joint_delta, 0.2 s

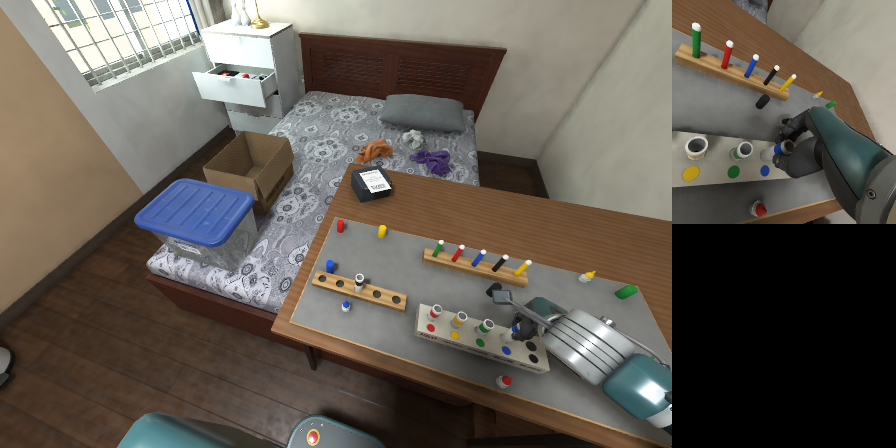R joints 19 75 -44 130 27 -74 82, 427 -296 885, -1 0 -100, 91 -41 0, 14, tips 15 31 125, 23 60 125, 6 60 125, -10 43 56, -22 42 51. Torso joints 727. Base. Camera 126 19 1446, 63 20 -75, 31 -95 0

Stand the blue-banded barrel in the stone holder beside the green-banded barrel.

R486486490487473511508486t501509498i499494498m500496498r500500500l500500500
